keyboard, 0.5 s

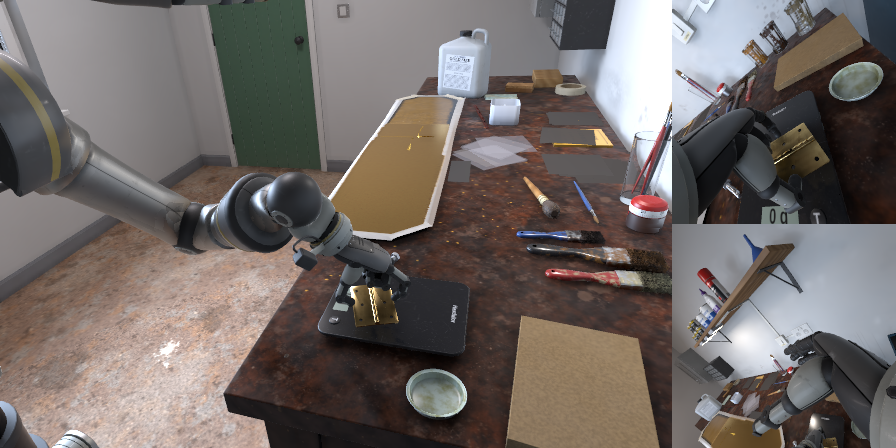R -91 -30 356, 22 16 96, 97 0 -22, 81, tips 13 -10 103, 18 89 104, 3 90 105, -11 90 102, -24 88 86. L 24 426 528, 0 100 0, -100 0 -8, 36, tips 13 -7 93, 13 -72 94, 6 -38 53, -9 -35 47, -18 -35 43. Camera 481, -4 48 88, 100 8 0

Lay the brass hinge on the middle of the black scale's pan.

L> d45 f24 w24 q2 x15
